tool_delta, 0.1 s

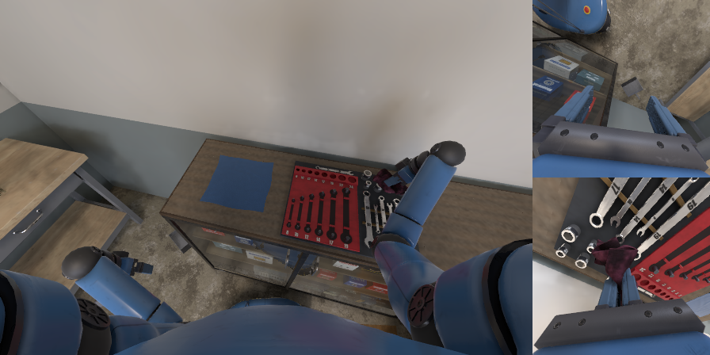R 483 615 447, -13 95 27, -81 5 -59, 10. L -461 739 152, -1 99 12, -100 0 -4, 94. Base. Camera 1743, 0 80 60, 100 0 0

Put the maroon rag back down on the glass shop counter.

R559496482509498529495 L500500500 B500500500
